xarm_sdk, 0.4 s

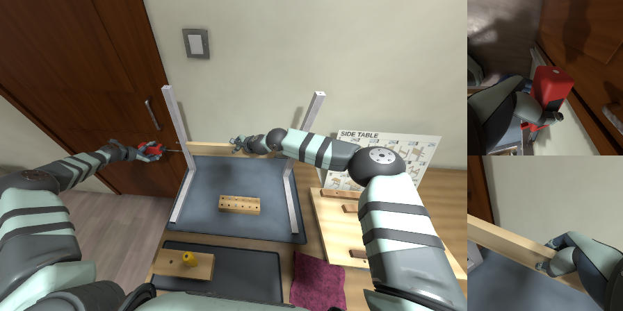R 620 59 199, 3 56 -83, 100 -3 2, 10, tips 7 29 104, 19 49 106, -1 53 108, -11 54 103. L 643 447 149, 88 -48 -5, 9 7 99, 34, tips 15 -12 106, 22 -56 107, 3 -62 106, -11 -62 103. Base. Head 6 48. Camera 136 11 700, 66 6 -74, 10 -100 0
right.set_servo_cartesian([620.1, 58.6, 199.4, 178.7, -33.8, 88.8])
right.set_gripper_position(101)
right.move_thumb(7.4, 28.7, 104.1)
right.move_index(19.2, 49.0, 106.0)
right.move_middle(-0.7, 52.7, 107.8)
right.move_ring(-11.2, 54.1, 103.1)
left.set_servo_cartesian([643.5, 446.8, 148.7, 92.9, 6.1, 61.8])
left.set_gripper_position(361)
left.move_thumb(14.8, -12.0, 105.8)
left.move_index(22.2, -56.0, 107.4)
left.move_middle(3.5, -61.7, 106.4)
left.move_ring(-11.2, -61.8, 102.5)
base.move(0.0, 0.0, 0.0)
head.move(5.5, 47.8)

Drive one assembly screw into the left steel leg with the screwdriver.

right.set_servo_cartesian([616.6, 65.0, 199.3, 179.9, -34.3, 88.8])
right.set_gripper_position(0)
right.move_thumb(24.9, 77.9, 63.1)
right.move_index(14.5, 20.8, 89.8)
right.move_middle(4.1, 35.3, 99.8)
right.move_ring(-10.2, 45.2, 100.4)
left.set_servo_cartesian([645.9, 437.4, 151.5, 91.8, 6.1, 61.1])
left.set_gripper_position(206)
left.move_thumb(10.7, -28.7, 103.7)
left.move_index(19.1, -41.3, 103.6)
left.move_middle(3.4, -55.1, 104.7)
left.move_ring(-10.9, -55.3, 101.4)
base.move(-0.2, -0.1, 0.0)
